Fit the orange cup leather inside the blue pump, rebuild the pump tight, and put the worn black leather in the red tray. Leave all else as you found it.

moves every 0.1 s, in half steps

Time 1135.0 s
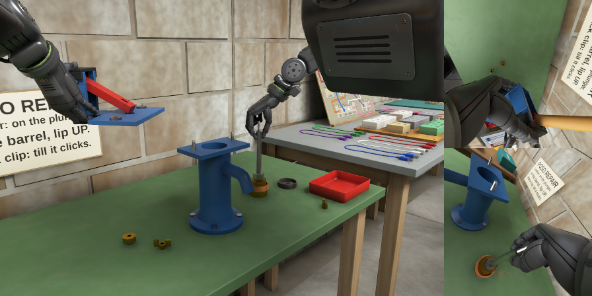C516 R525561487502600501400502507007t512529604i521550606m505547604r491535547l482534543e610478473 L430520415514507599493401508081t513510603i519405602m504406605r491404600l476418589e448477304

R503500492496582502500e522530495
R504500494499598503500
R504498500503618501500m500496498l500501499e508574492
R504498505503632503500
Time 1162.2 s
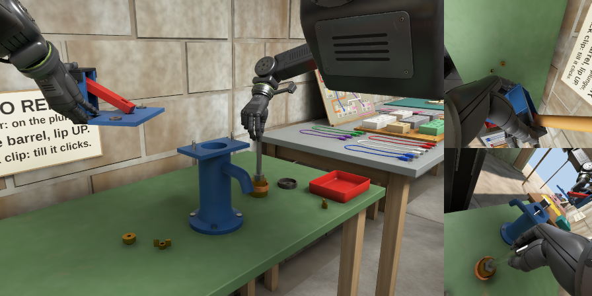C516 R524561486500600500448500414011t512526605i520550606m506549605r492534555l482533550e594493470 L430520415514507599493401508081t513510603i519405602m504406605r491404600l476418589e448477304

R504498498500512500500t503519492i498491496m499494496
R504498498500552500500i498490496m500494497r500500498
R506498498500596500500t503518493i498487495m500495498r500500498l501500498e584482509
R506496498503626501500t503517494r500500498
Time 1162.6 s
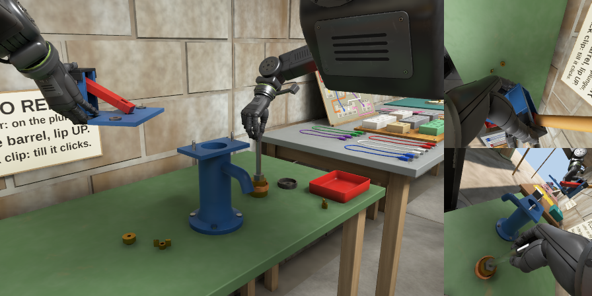C516 R524562486501600500429501430007t512530604i521551605m505546603r492534553l482533548e600492471 L429520415514507599493401508081t513510603i519405602m504406605r491404600l476418589e448477304

R506496498501632502500r500500498l501500498e579442508
R505496496500616504500t505517494r500500498l500500498
R502496495498594505500
R502496495498578505500t507517494r500500498l500500498e489438505
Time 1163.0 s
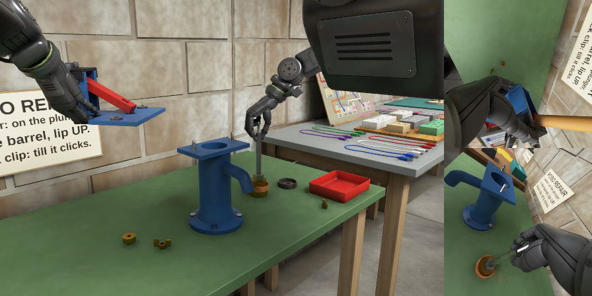C516 R525562486502600501400502492005t510530604i522550605m505546603r492534550l482533546e610481473 L430520415514507599493401509081t513510603i519405602m504406605r491404600l476418589e448477304

R503498492497574503500e506482500
R503498490498582501500e522538495
R504498494500596500500t507517493i496487495r500501498l500501499e525572492
R503498503503614501500
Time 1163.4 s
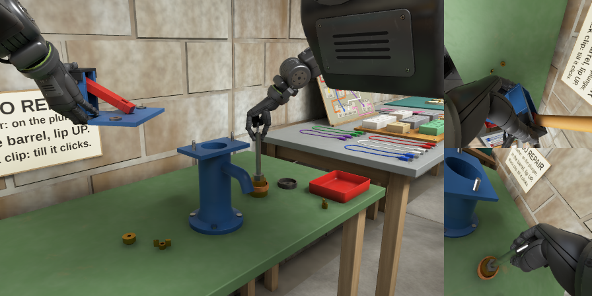C516 R524562485502600499405502531005t510530604i522550605m505545603r492534549l482533544e613483472 L430520415514507599493401509081t513510603i519405602m504406605r491404600l476418589e448477304

R502498506503628503500
R502498504503612503500t508517494r499501499l500501499e459546495
R503496501503572503500
R504498500t504509497i498493497m500499499
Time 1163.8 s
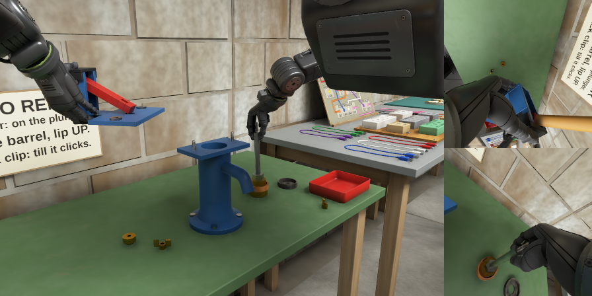C516 R524562486500600500447500585005t511530604i521551606m505545603r491535547l482535543e609491471 L430520415514507599493401509081t513510603i519405602m504406605r491404600l476418589e448477304

Rt499500500i500499500m500501500r501499500l500499501
Rt500499500i500501500
R506498500500500500500t500499500i500501500m500502500
R504498498500474500500t500498499i500502499m500503500
